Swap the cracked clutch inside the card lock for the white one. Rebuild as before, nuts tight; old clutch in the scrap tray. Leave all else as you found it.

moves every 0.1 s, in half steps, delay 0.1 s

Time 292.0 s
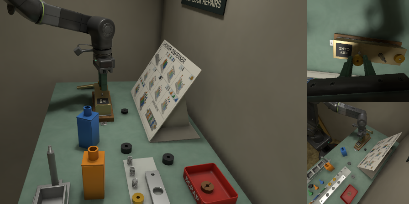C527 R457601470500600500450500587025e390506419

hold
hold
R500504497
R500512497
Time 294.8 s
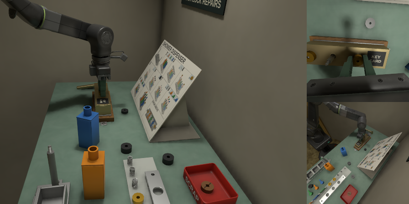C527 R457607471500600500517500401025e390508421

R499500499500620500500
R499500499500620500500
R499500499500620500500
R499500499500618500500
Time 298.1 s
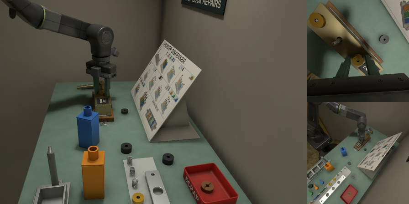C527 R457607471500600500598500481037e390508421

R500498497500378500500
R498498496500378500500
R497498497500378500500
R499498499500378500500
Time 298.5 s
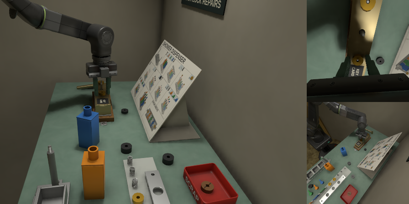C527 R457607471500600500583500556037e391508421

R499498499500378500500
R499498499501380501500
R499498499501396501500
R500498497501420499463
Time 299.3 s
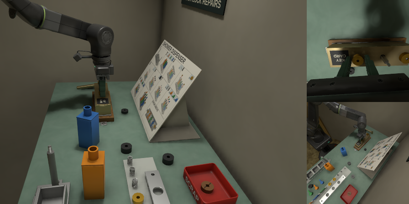C527 R457607471500600500471500596026e390507420

hold
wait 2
R499498499500530500500
R499498499500564500500
R499498499500594500500
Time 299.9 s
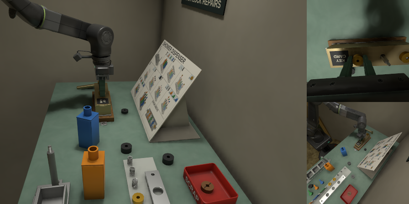C527 R457607471500600500479500598025e390507420

R499498499500612500500
R499498499500620500500
R499498499500622500500
R499498499500622500500
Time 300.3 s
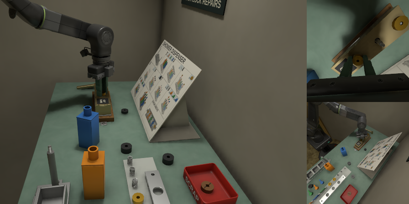C527 R457607471500600500562500578025e390507421

R499498499500622500500
R499498499500622500500
R499498499500624500500
R499498499500624500500
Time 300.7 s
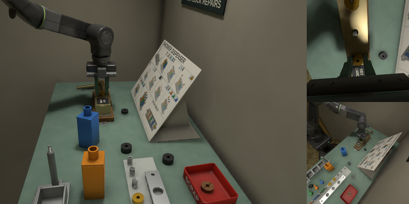C527 R457607471500600500600500500025e390508421

R499498499500622500500
R499498499500622500500
R499498499500622500500
R499498499500622500500
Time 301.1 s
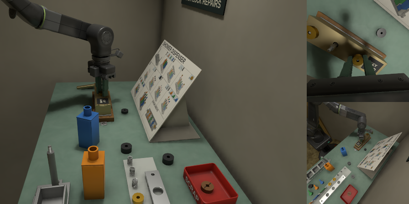C527 R457607471500600500571500429025e390508421

R499498499500622500500
R499498499500622500500
R499498499500622500500
R499498499500622500500
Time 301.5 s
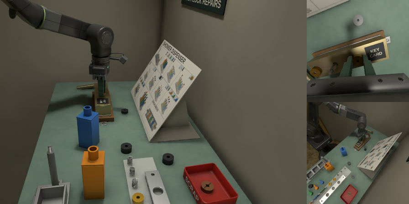C527 R457607471500600500489500401025e390508421

R499498499500624500500
R499498499500624500500
R499498499500622500500
R499498499500622500500
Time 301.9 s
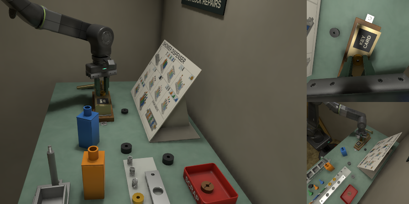C527 R457607471500600500415500447025e390508421

R499498499500620500500
R499498499500604500500
R499498499500580500512
R499498499500546500500
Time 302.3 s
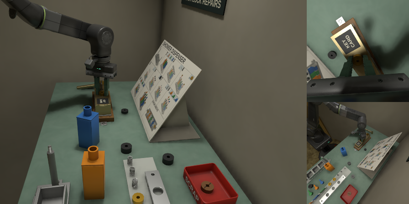C527 R457607471500600500406500535025e391508421

hold
hold
R498500496500500500500
hold
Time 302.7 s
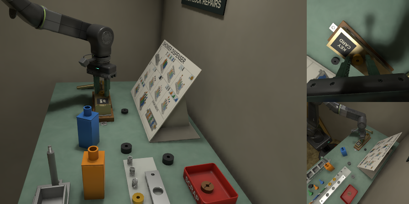C527 R457607471500600500412500547037e390508421

hold
hold
R499496499500470500500
R499496499500436500500
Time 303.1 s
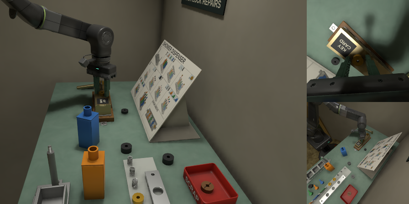C527 R457608471500600500411500545037e391508421

R500498497500406500500
R500500497500388500500
R500498497500380500500
R497498497500378500500
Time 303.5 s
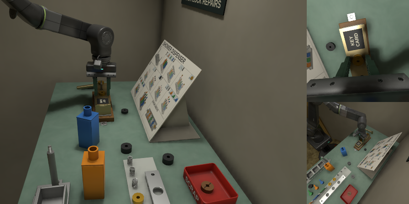C527 R457608471500600500406500465037e391508421

R497498497501378501500
R499498499501378501500
R500498497500378500500
R499498499500376500500
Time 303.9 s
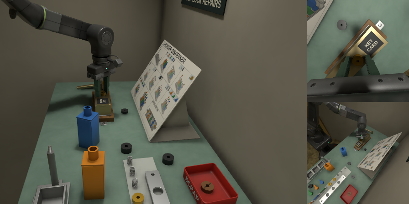C527 R457607471500600500459500409037e391508421

R499498499500376500500
R499498499500378500500
R498498496500378500500
R498498496500378500500
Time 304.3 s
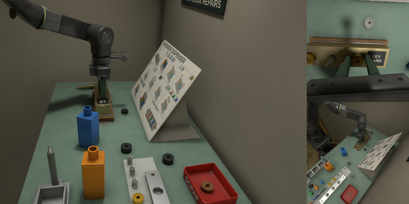C527 R457607471500600500556500417037e391508421

R500498497500378500500
R499498499500378500500
R499498499501378501500
R499498499501378501500
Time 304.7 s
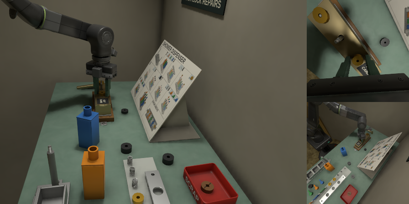C527 R457607471500600500598500481037e391508421

R500498497500378500500
R497498497501378499500
R497498497501378499500
R499498499500378500500
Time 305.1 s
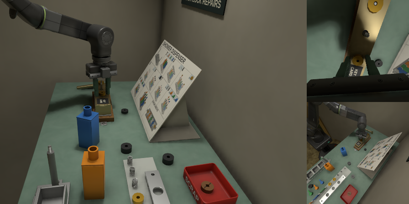C527 R457607471500600500576500564037e391508421

R499498499500378500500
R500498497500380500500
R498498496500396500500
R499498499500418500463
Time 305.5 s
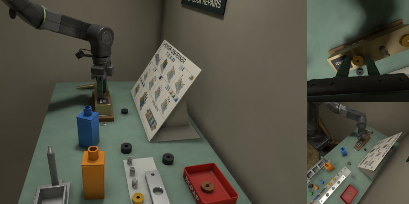C527 R457607471500600500499500600037e391508421

R499498499500454500500
R500498497501484499500
hold
hold
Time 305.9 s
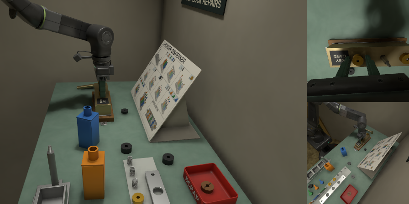C527 R457607471501600500471500596037e390507421

hold
hold
hold
hold
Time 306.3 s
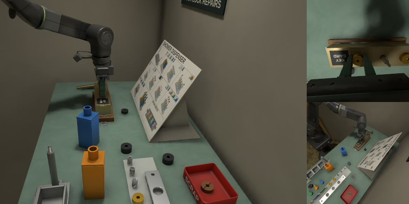C527 R457607471501600500471500596025e390507421

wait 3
R497498497500530500500
R497498497500564500500
R497498497500594500500
R497498497500612500500
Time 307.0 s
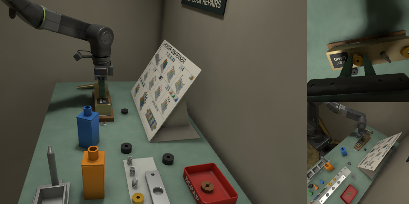C527 R457607471501600500493500600025e390507421

R497498497501620501500
R499498499501622501500
R499498499500622500500
R499498499500622500500
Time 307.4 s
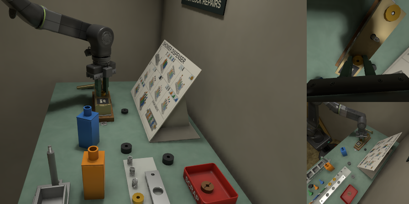C527 R457607471500600500570500571025e390508421

R499498499500624500500
R499498499500624500500
R499498499500622500500
R499498499500622500500
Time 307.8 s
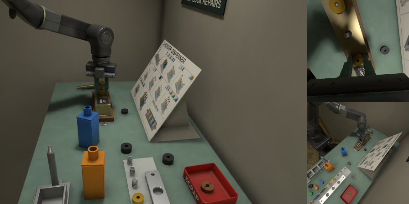C527 R457608471500600500599500489025e391508421

R499498499500622500500
R499498499500622500500
R499498499500622500500
R500498497500622500500
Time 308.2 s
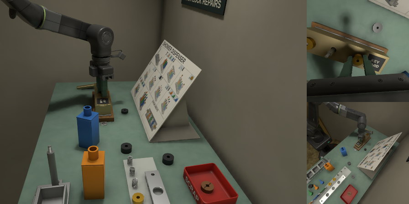C527 R457608471500600500553500415025e391508421

R500498497500622500500
R500498497500622500500
R500498497500624500500
R500498497500624500500
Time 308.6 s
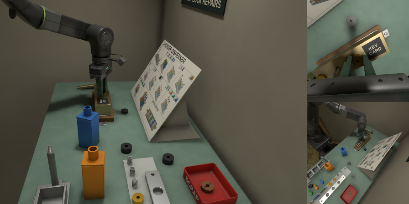C527 R457608471500600500467500405025e391508421

R500498497500622500500
R500498497500622500500
R500498497500622500500
R498498496500620500500
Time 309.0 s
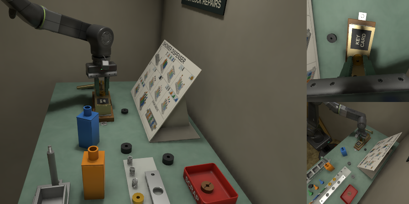C527 R457608471500600501402500478025e391508421

R498498496500604500500
R498498496500580500512
R498498496500546500500
hold
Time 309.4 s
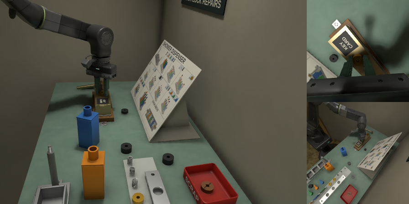C527 R457608471500600500408500540025e390507421

hold
R499498499500500500500
hold
hold
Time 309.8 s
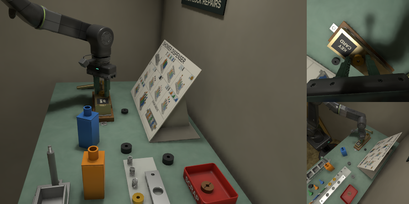C527 R457608471500600500412500547037e390508421

hold
R499498499500470500500
R499498499500440500500
R497498497500412500500
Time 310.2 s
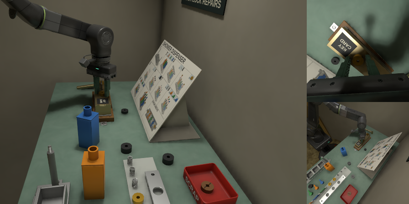C527 R457608471500600500408500540037e391508421

R497498497500396500500
R499498499500388500500
R500498497500386500500
R500498497500386500500
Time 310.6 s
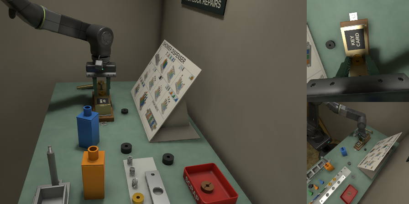C527 R457608471500600500405500470037e390508421

R500498497500386500500
R499498499500386500500
R499498499500386500500
R497498497500386500500
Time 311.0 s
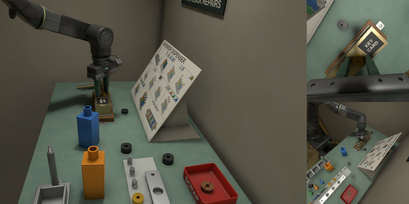C527 R457608471501600500459500409037e390508421

R498498496500386500500
R500498497500386500500
R499498499500386500500
R499498499500386500500
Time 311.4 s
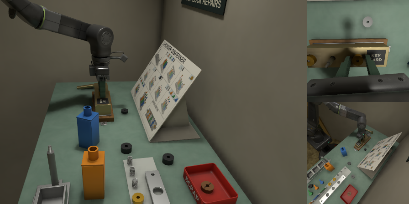C527 R457608471500600500550500413037e390508421

R499498499500386500500
R500498497500386500500
R497498497500386500500
R497498497500386500500
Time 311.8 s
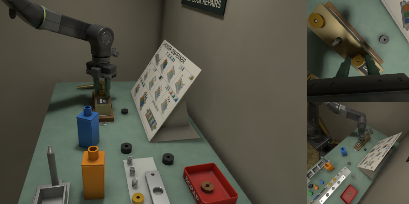C527 R457608471500600500595500469037e391508421

R499498499500386500500
R500498497500386500500
R500498497500390500500
R500498497500404500500
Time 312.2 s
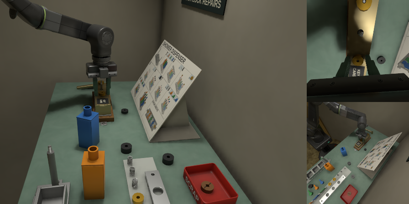C527 R457608471500600500587500550037e391508421

R499498499501424499463
R499498499501456499500
R497498497
R499500499500498500500
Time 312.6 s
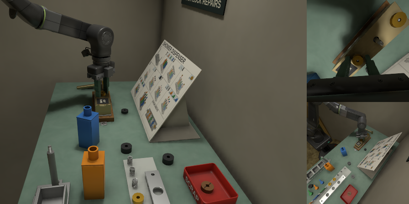C527 R457608471500600500548500588027e390508421

hold
hold
R499500499500530500500
R499500499500562500500
R499500499500588500500
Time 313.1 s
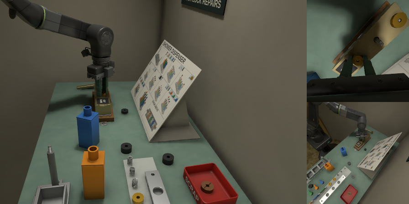C527 R457608471500600500559500581025e391508421

R499500499500604500500
R499500499500612500500
R499500499500614500500
R499500499500616500500
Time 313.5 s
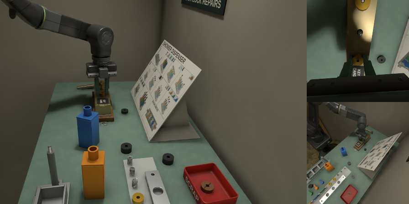C527 R457608471500600500598500519025e391508421

R499500499500616500500
R499500499500614500500
R499500499500614500500
R499500499500614500500
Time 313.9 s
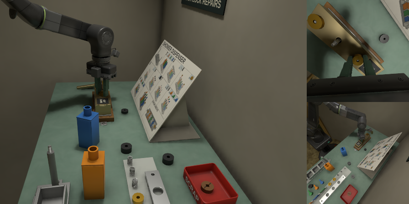C527 R457608471500600500579500439025e391508421

R499500499500614500500
R499500499500616500500
R499500499500616500500
R499500499500614500500
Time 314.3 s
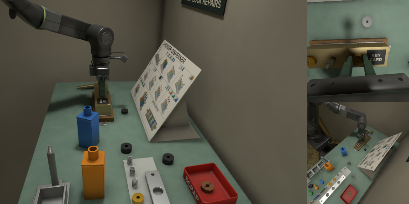C527 R457608471500600500518500402025e391508421

R499500499500614500500
R499500499500614500500
R499500499500614500500
R499500499500614500500
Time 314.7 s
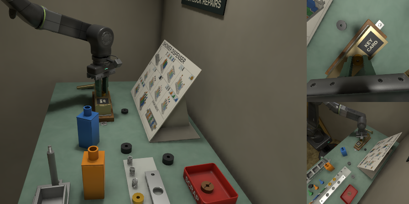C527 R457608471500600500439500421025e391508421

R499500499500614500500
R499500499500614500500
R499500499500612500500
R499500499500596500500
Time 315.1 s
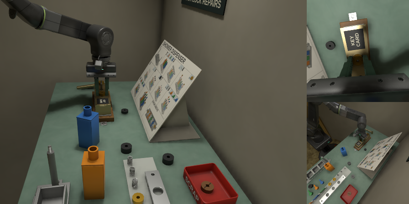C527 R457608471500600500400500503025e391508421

R499500499500576500512
R499500499500544500500
R499500499500516500500
hold
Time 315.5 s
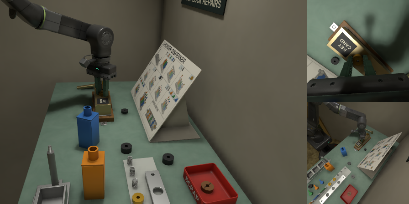C527 R457608471500600500411500546025e391508421

hold
R498496496
hold
hold
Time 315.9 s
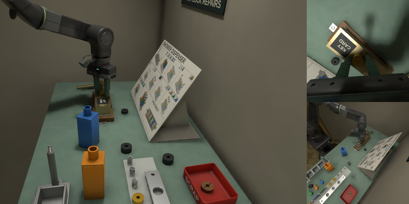C527 R457608471500600500412500547037e391508421

hold
R499498499500472500500
R499498499500440500500
R499498499500412500500
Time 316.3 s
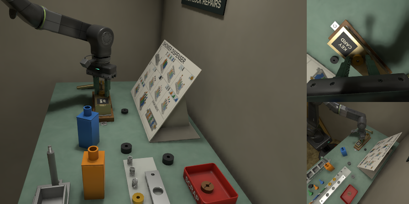C527 R457608471500600500406500534037e391508421

R499498499500396500500
R500498497500388500500
R498498496500386500500
R498498496501386501500
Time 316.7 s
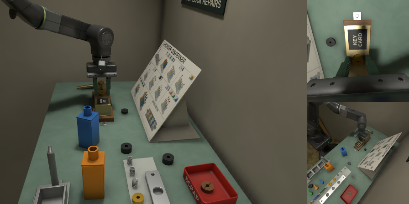C527 R457608471500600500408500460037e391508421

R499498499501386501500
R499498499500386500500
R499498499500386500500
R499498499500386500500
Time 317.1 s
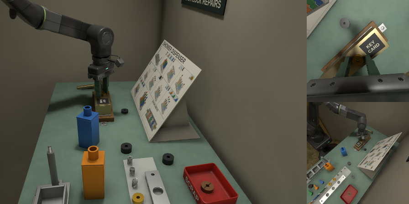C527 R457608471500600500468500405037e391508421

R500498497500386500500
R498498496500386500500
R497498497500386500500
R499498499500386500500
